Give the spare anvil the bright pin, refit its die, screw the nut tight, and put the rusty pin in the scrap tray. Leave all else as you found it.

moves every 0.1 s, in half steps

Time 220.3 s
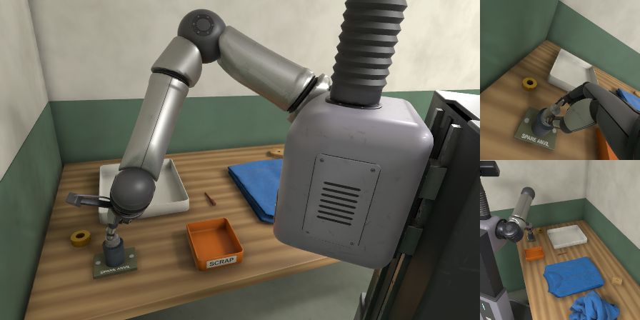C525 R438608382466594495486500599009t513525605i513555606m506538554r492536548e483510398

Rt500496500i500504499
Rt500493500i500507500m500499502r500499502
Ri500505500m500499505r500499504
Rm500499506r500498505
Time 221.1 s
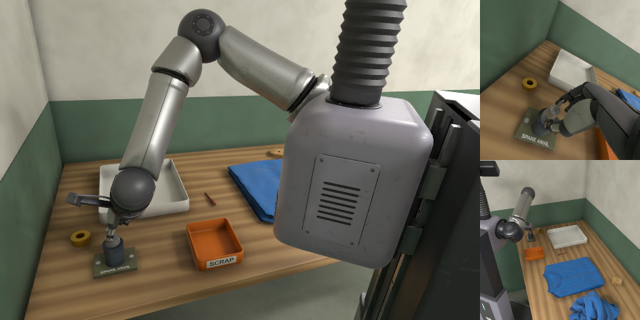C525 R438608382466594495486500599019t513518605i513561606m506536562r492534555e483510398

R510470501
R514452503500498500500
R510434507500492498500
R497420512500480494500
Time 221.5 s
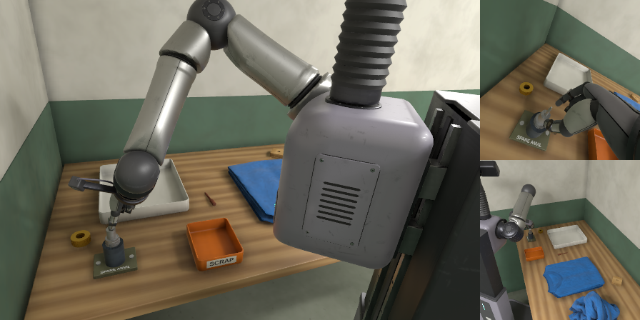C525 R440599383466594494483500599019t513518605i513561606m506536562r492534555e487504401

R473418520503460488500t500492500i500507500
R446424530507438482500t500485500i500514500
R425450539512420479500
R413486544516410477500
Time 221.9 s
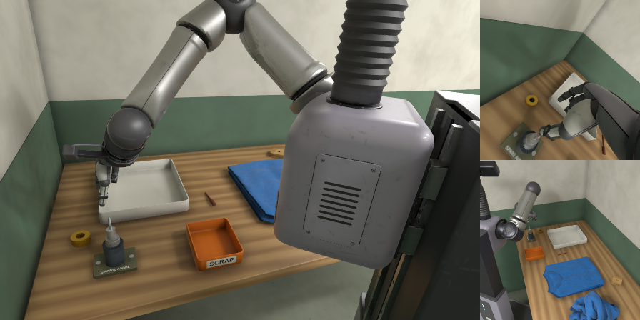C525 R430587388481597488447500585038t513505605i513574606m506536562r492534555e495497410

R411528544520408477500
R413566540521410481500
R424592533519420487500
R438608528517432491500
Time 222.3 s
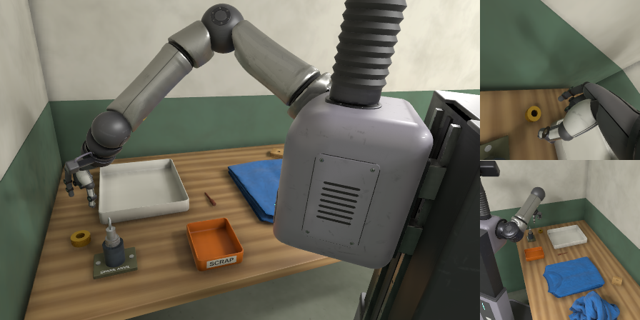C525 R416599396497600494411500546041t513503605i513575606m506536562r492534555e491506416

R454600521514448495500
R469580514510464497500
R484550505506478498500
R494524500
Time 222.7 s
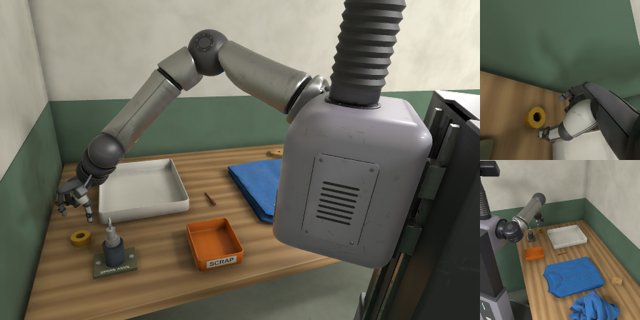C525 R410612399500600500403500526041t513503605i513575606m506536562r492534555e485518415

hold
hold
hold
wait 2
Rt500499500i500503500m499500504
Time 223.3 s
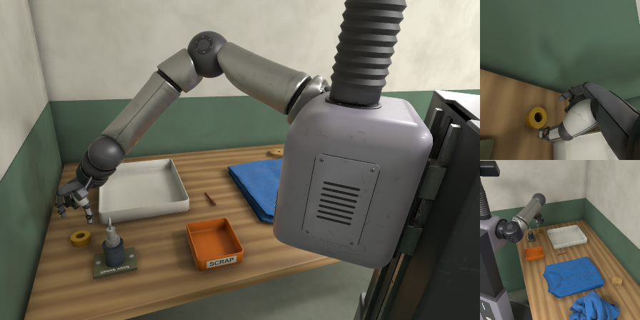C525 R410613399500600500403500526041t513503605i513575606m506536562r492534555e485519415

Rt500495500i503507500m499504519
Rt500490499i505511499m498524536
Rt500489499i505511499m499544537
Rt500492499i504507499m500544523
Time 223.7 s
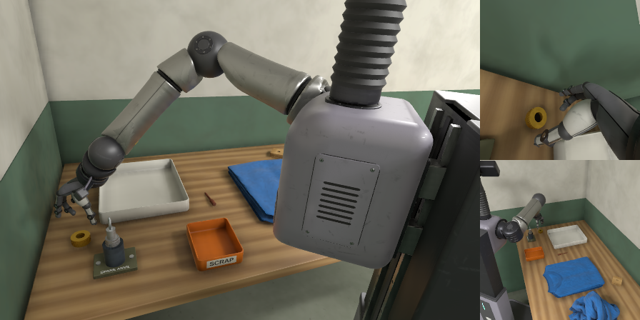C525 R410613399500600500403500526073t513492604i518588605m503566603r492534555e485519415

Rm502532506
Rm502516500
hold
R500500500t500503501i500494501m501495500
